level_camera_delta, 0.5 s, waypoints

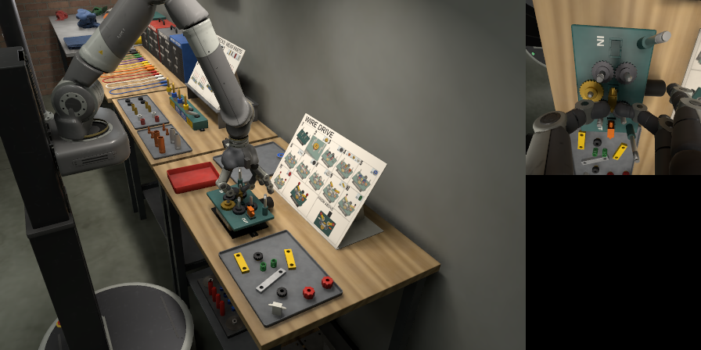R -66 755 1131, 1 100 0, 88 -1 47, 6, tips 0 -17 158, 30 95 177, 0 12 160, -30 95 176. Base. Camera 863, 0 52 85, 100 -1 0

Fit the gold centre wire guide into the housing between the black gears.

R501512500497500504494t500508495i500500500m500487492r500500500 B500500500
